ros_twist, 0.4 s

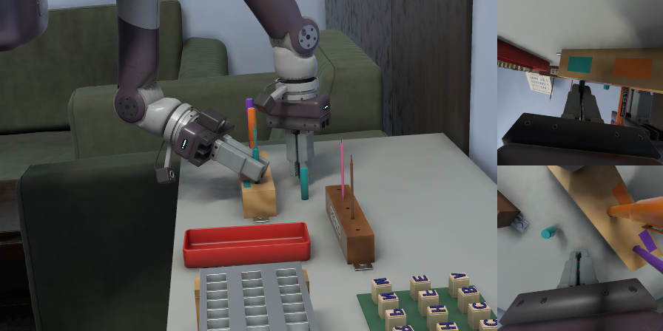R 530 -21 30, 1 0 -100, -75 66 -1, 8. L 436 -104 69, 71 -55 -43, 61 79 0, 9. Base. Camera 165 -1286 466, 20 93 -31, 97 -23 -6

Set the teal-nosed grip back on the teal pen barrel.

right_twist: {linear: {x: -0.016, y: -0.014, z: 0.149}, angular: {x: 0.01, y: 0.00, z: -0.15}}
right_gripper: {position: 0.000}
left_twist: {linear: {x: 0.000, y: 0.000, z: 0.000}, angular: {x: 0.00, y: 0.00, z: 0.00}}
left_gripper: {position: 0.000}
cmd_vel: {linear: {x: 0.000, y: 0.000}, angular: {z: 0.000}}
